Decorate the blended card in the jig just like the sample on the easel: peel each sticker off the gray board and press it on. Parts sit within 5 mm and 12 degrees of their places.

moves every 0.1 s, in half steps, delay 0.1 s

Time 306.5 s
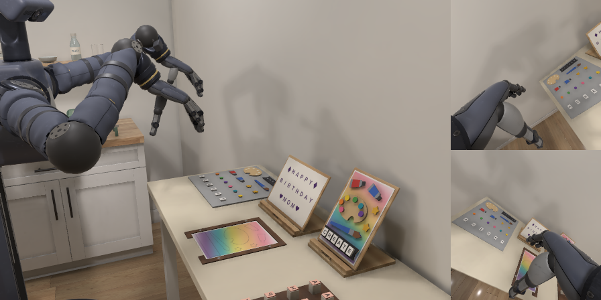C518 R471564501500600500595500531096t515488623i521606624m504606625r487607622l472604602e436552422 L467556589500600500405500469096t515512623i521394624m504394625r487393622l472396602e404530649

hold
Rm500498500
Ri498500500m500481499r500489501l500498501
Ri496500500m500456485r500458494l502476507
Ri495500500m502444462r502436467l506446496
Rm502457456r503448447l507438468
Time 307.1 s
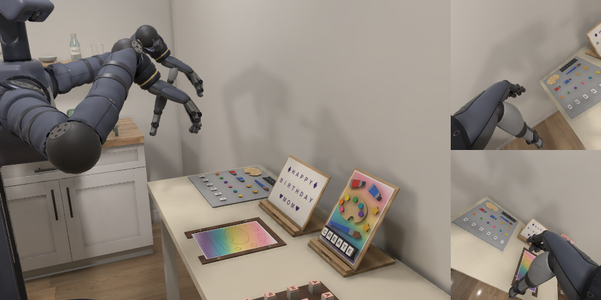C518 R471564501500600500595500531086t515488623i518605624m504574618r487579621l473591608e436552422 L467556589500600500405500469096t515512623i521394624m504394625r487393622l472396602e404530649

Ri498500500m502481468r502476454l504461454
Rm501495486r501496475l502487462
Rm500499493r500500493l500501484
Rt500501500i499499500m500500495r500500496l501500495
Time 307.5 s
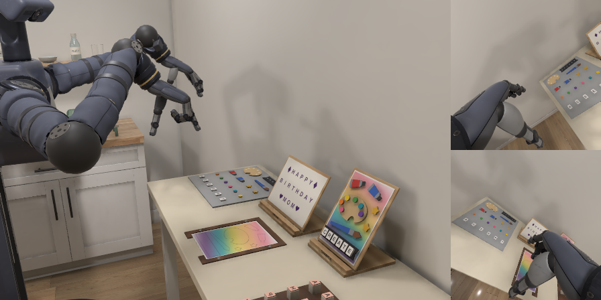C518 R471564501500600500595500531071t515488623i516605624m506543579r490540569l478539563e436552422 L467556589500600500405500469096t515512623i521394624m504394625r487393622l472396602e404530649

R502502506t500509501i499491501l501500497 L494500508
R507504516t500512501i500489501r500500499 L484500522
R512506532t500514500i500485497l500500499 L469500542
R517510545t500512494i500487490 L457500560
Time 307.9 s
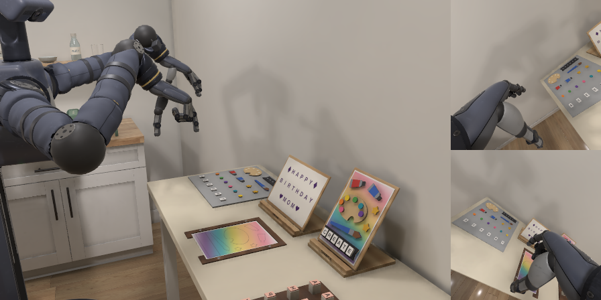C518 R472565503500600500595500531057t515497624i515595625m506544574r490540566l479539560e437553423 L465556592500600500405500469096t515512623i521394624m504394625r487393622l472396602e402530650

R522514554t500513487i501485483 L451500569
R527518563500498500500t500512484i501489486 L453500568
R530522566t501510487i502490492 L461500555
R531526568t501513493i501490498 L471500539
